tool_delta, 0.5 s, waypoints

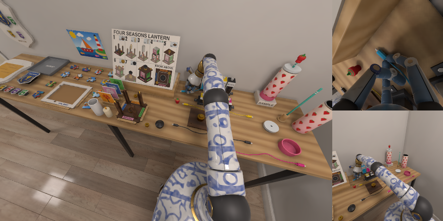R 144 614 648, -38 93 1, 93 38 0, 13, tips 0 29 102, 9 0 144, -6 -2 141. Base. Camera 629, 0 79 61, 100 0 0

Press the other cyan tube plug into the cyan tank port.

R500494481500500500496t500500500i489500495m511497493 B500500500
